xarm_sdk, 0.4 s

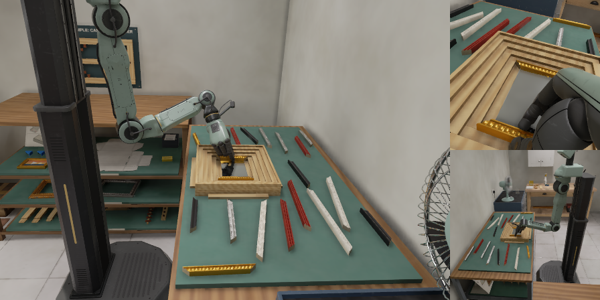R 525 4 53, 42 6 -91, -7 -99 -9, 3, tips 20 41 148, 21 72 150, 8 54 75, -14 52 67. Base. Camera 374 -1217 614, 9 91 -40, 100 -8 4
arm.set_servo_cartesian([525.4, 4.5, 52.7, -174.3, -24.5, -6.2])
arm.set_gripper_position(23)
arm.move_thumb(20.4, 40.7, 147.8)
arm.move_index(21.2, 71.9, 149.6)
arm.move_middle(8.1, 53.8, 75.4)
arm.move_ring(-14.2, 51.6, 67.5)
base.move(0.0, 0.0, 0.0)

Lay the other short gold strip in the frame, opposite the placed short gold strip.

arm.set_servo_cartesian([524.0, 1.9, 52.3, -178.4, -24.7, -4.4])
arm.set_gripper_position(0)
arm.move_thumb(21.7, 55.7, 143.4)
arm.move_index(24.0, 56.1, 143.8)
arm.move_middle(8.1, 53.8, 75.2)
arm.move_ring(-14.3, 51.7, 67.5)
base.move(-0.1, 0.0, 0.0)
